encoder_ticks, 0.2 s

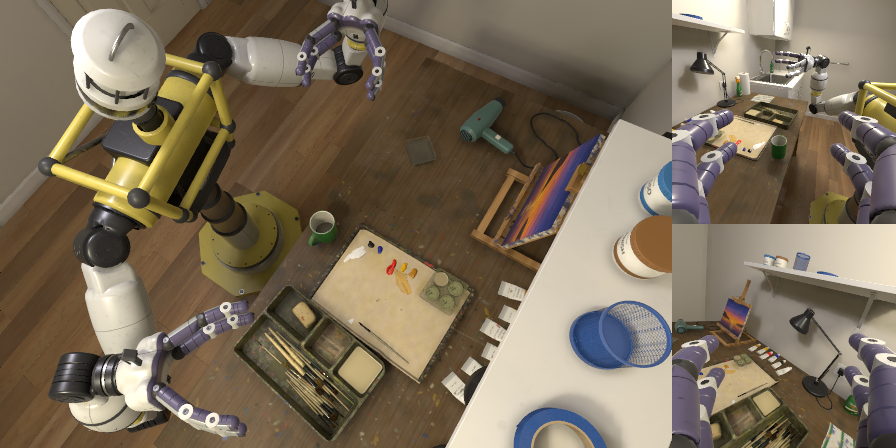R joints 35 46 30 137 76 -83 87, 600 -485 1204, 90 42 -7, 43 -86 28, 202, tips 29 -117 235, 29 116 235, -29 116 235, -29 -116 235. L joints 53 33 9 116 -63 93 -99, 533 268 1181, 6 -98 -20, -100 -7 4, 166, tips 29 99 235, 29 -93 235, -29 -93 235, -29 93 235. Torso joints 416. Camera 891 -404 2075, -22 29 -93, 93 36 -11
2451,2576,2393,3606,2910,1100,3043,202,29,-117,235,29,116,235,-29,116,235,-29,-116,235,2649,2420,2145,3366,1332,3110,920,166,29,99,235,29,-93,235,-29,-93,235,-29,93,235,416

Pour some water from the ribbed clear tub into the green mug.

2452,2577,2392,3606,2910,1100,3044,202,29,-117,235,29,116,235,-29,116,235,-29,-116,235,2640,2464,2128,3345,1271,3132,901,149,29,91,235,29,-82,235,-29,-82,235,-29,82,235,415
